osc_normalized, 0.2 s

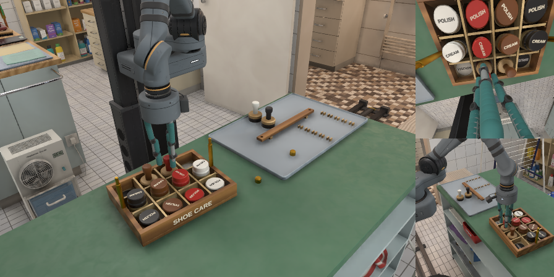R 443 -229 74, 0 0 -100, 51 -86 0, 32. Base. Camera 1102 -609 602, -66 53 -53, 65 76 -5

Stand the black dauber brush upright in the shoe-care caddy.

[0.000, 0.013, 0.100, 0.000, 0.000, 0.000, 0.50, 0.000, 0.000, 0.000]
